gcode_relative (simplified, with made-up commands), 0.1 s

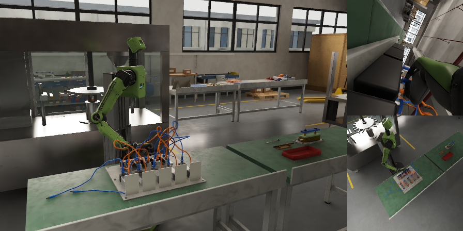R 421 -353 930, 90 -38 -19, 42 89 17, 0, tips 12 40 104, 18 59 107, 7 45 63, -10 43 55. Base. Camera 1194 -1896 1629, -38 90 -24, 92 39 1

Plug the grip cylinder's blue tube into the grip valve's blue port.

G91 G1 X-0.7 Y-0.5 Z-1.7
